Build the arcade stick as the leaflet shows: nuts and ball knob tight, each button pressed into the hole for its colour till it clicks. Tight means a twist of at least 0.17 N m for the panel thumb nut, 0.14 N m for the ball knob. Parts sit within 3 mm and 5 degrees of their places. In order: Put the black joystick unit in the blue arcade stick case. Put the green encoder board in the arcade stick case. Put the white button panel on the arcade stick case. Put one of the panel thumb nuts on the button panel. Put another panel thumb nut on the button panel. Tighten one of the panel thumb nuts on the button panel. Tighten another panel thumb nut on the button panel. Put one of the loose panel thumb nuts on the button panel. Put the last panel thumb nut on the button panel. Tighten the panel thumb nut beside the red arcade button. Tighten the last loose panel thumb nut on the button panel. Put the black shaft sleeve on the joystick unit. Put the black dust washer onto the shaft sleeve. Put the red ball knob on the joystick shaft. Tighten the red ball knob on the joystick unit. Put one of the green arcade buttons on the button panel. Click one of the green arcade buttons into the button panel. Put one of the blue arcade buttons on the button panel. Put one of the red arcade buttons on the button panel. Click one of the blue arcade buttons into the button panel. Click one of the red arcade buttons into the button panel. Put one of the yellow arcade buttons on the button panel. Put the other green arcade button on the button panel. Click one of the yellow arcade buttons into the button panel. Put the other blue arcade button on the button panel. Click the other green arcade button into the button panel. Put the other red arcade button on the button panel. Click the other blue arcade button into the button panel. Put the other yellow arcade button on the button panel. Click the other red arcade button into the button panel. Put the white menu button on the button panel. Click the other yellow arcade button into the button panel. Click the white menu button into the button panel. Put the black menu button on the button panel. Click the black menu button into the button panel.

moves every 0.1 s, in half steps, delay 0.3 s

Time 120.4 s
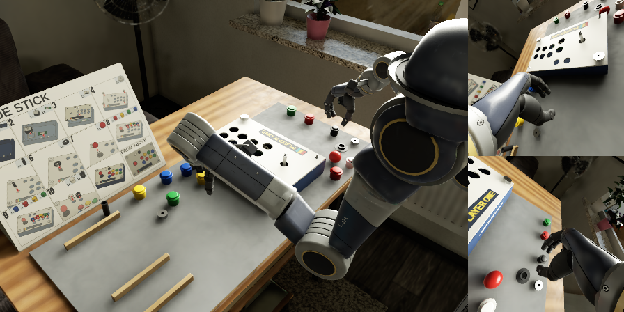C537 R579651497500600501443499582035t515522624i524572625m506572625r490540566l478539559e630633423 L485649423501600500493500400035t515478624i524429626m506428625r490460566l479461560e535631367

R521526504e577456467 L435516492500464500500
R505522509 L435516492500464500500
R499514510500500500500 L437518492500464500500
R499508510 L443518493500468500500
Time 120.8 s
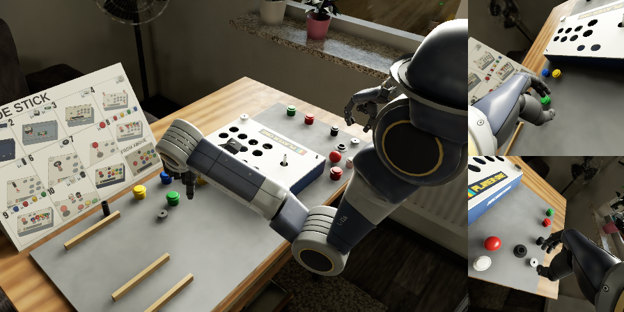C537 R593656494500600500434500575035t515522624i524572625m506572625r490540566l478539559e654626423 L473651421500600500521500402035t515478624i524429626m506428625r490460566l479461560e533631368

L453520496500474500500
R499502512 L469524498500482502500
L484526500500490502500
L492524501
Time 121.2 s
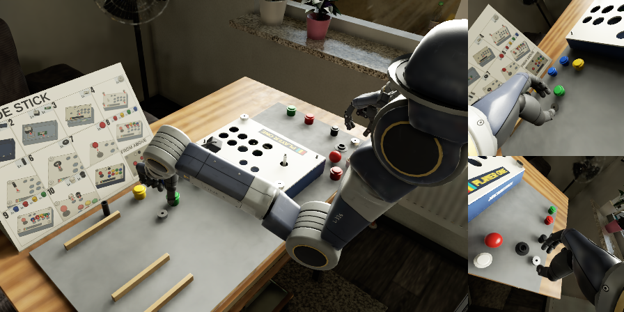C537 R593658494500600500434500575035t515522624i524572625m506572625r490540566l478539559e656625423 L460654418501600500544499410035t515478624i524429626m506428625r490460566l479461560e531629370

L494518503
L494512503
L496510502
L496508502
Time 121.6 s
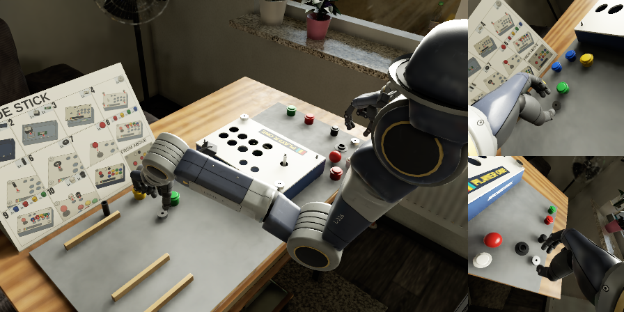C537 R593659494500600500434500575035t515522624i524572625m506572625r490540566l478539559e656625423 L458657418500600500550500413035t515478624i524429626m506428625r490460566l479461560e531630370

hold
hold
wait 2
R499500510 L492506501
R499498510
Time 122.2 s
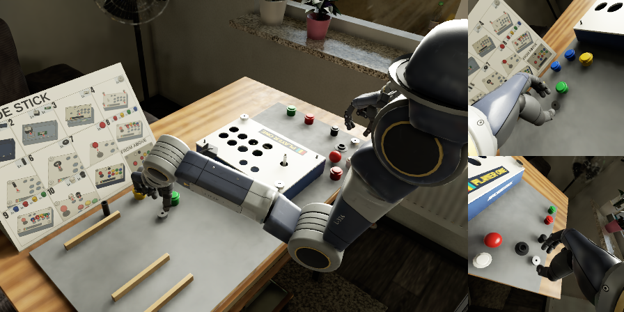C537 R593659494500600500434500575035t515522624i524572625m506572625r490540566l478539559e656625423 L458658418500600500550500413035t515478624i524429626m506428625r490460566l479461560e532630369

hold
hold
R499504510 L494508501
R499518510 L492522501
R499532508 L492538499
